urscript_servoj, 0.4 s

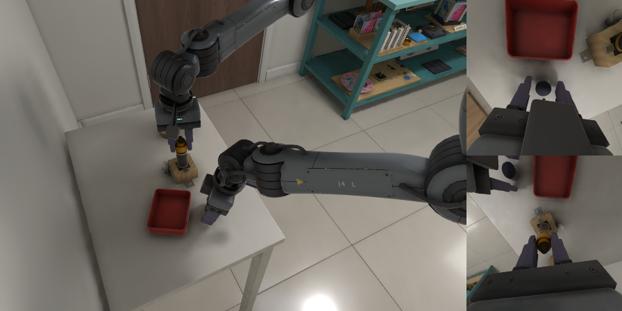R joints 8 -5 -35 76 -10 -85 130, 393 22 117, 0 1 -100, 100 9 0, 29. L joints -10 22 -35 88 -8 -52 31, 330 155 26, 27 -8 -96, -29 -96 0, 50. Torso joints 673. Base. Camera 365 566 726, -12 -63 -77, -99 12 6
servoj([0.1392, -0.0902, -0.6187, 1.3210, -0.1665, -1.4833, 2.2724]) # right
rq_move(176) # right
servoj([-0.1708, 0.3774, -0.6083, 1.5304, -0.1437, -0.8989, 0.5327]) # left
rq_move(119) # left
set_torso([0.673])
set_base([0.000, 0.000, 0.0000])

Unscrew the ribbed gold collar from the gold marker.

servoj([0.2005, -0.0633, -0.5956, 1.2813, -0.6279, -1.4567, 1.8163]) # right
rq_move(254) # right
servoj([-0.2778, 0.4351, -0.5068, 1.7840, -0.2455, -1.0359, 0.5842]) # left
rq_move(157) # left
set_base([0.000, 0.000, 0.0001])
